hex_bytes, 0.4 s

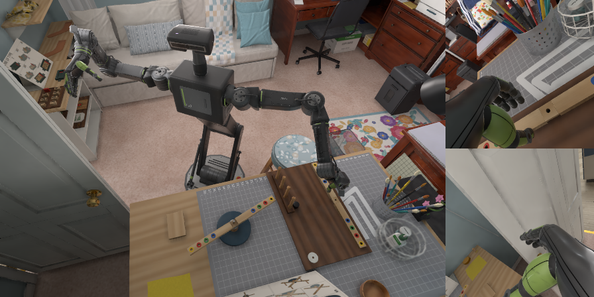R -571 583 770, 55 49 -68, -81 13 -57, 96, tips 15 -12 123, 21 106 124, 4 106 125, -13 107 122, -28 104 102. L 509 1027 519, 1 100 0, -97 1 -25, 44, tips 15 -17 124, 21 -76 126, 4 -76 125, -13 -77 122, -27 -78 109. Base. Camera 1970, -2 80 60, 100 3 0

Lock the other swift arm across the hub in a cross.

8008008008008008000008008008008008008008008008008008008008008008008048019C38008008008A9800800800800800800800800800800800800800800800800800800
